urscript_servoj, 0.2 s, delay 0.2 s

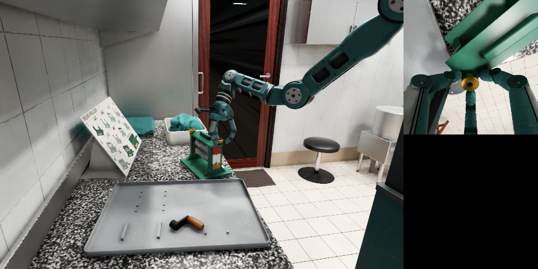R joints -39 36 67 40 -99 99, 420 364 1003, 0 -1 -100, 61 -79 1, 35, tips 0 -26 152, 22 13 152, -23 13 152. Torso joints 832. Base. Camera -486 631 1358, 92 -20 -33, -20 -98 1
servoj([-0.6807, 0.6278, 1.1639, 0.6996, -1.7286, 1.7285])
rq_move(194)
set_thumb([0.000, -0.026, 0.152])
set_index([0.022, 0.013, 0.152])
set_middle([-0.023, 0.013, 0.152])
set_torso([0.832])
set_base([0.000, 0.000, 0.0000])

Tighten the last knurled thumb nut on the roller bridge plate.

servoj([-0.6954, 0.7674, 0.8937, 0.6648, -1.9258, 1.2807])
rq_move(190)
set_thumb([0.000, -0.027, 0.152])
set_index([0.023, 0.014, 0.153])
set_middle([-0.023, 0.013, 0.153])
set_base([0.000, 0.000, -0.0001])
